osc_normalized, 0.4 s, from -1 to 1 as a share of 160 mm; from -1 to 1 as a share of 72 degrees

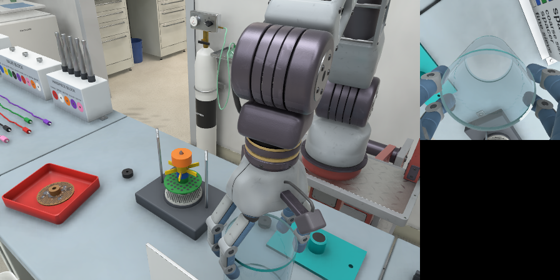R 812 70 156, 0 -1 -100, 90 -44 1, 83, tips 19 -52 147, 18 48 147, -18 48 147, -18 -51 147. Base. Camera 1080 207 511, -65 -54 -53, -64 77 0

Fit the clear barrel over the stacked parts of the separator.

[-0.080, -0.202, 0.532, -0.003, 0.003, 0.090, -0.09, 0.000, 0.000, 0.000, 0.000, 0.000, 0.000, 0.000, 0.000, 0.000, 0.000, 0.000, 0.000, 0.000, 0.000, 0.000]
